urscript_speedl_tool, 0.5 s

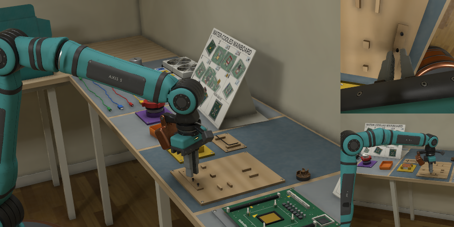R 2 726 1443, 0 100 0, -66 0 -75, 13. Camera 763, -3 35 93, 100 8 0

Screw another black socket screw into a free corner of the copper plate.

speedl(in_tool([0.000, 0.000, 0.004, 0.00, 0.00, -0.01]), a=5)
rq_move(225)
